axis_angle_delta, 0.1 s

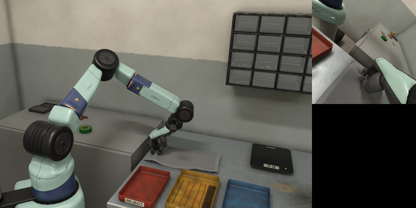R 469 111 -22, 1 -1 -100, -76 65 -1, 1, tips 16 43 121, 21 59 125, 4 58 124, -12 55 122, -28 57 109. Camera -25 -921 624, 40 85 -34, 91 -42 2

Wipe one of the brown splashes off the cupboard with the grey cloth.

position: 0.0 0.1 0.1; rotation: 0.58 0.58 -0.58 0.9; gripper: 0.0; thumb: 0.4 3.1 -1.8; index: -0.1 -2.2 -0.9; middle: 0.1 -1.2 -0.5; ring: 0.0 -0.2 0.0; little: 0.0 -0.1 0.0
